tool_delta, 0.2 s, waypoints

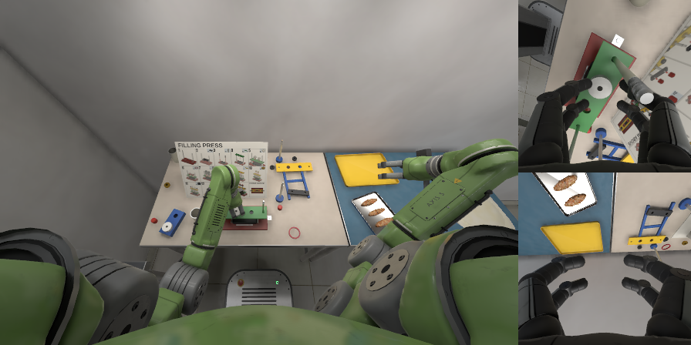R 460 497 341, -2 87 50, -100 -2 -1, 50, tips 18 -33 132, 18 33 132, -18 33 132, -18 -33 132. L -108 715 301, 0 100 2, -43 -2 90, 38, tips 19 28 146, 18 -26 146, -18 -32 148, -18 28 147. Base. Camera 1676, 0 83 56, 100 0 0

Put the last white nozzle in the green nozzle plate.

R500500500500500500501t500499501i500501500m500500500r500500500 L502547483500500482507t500502500i500495500m500501499r500503500 B500500500
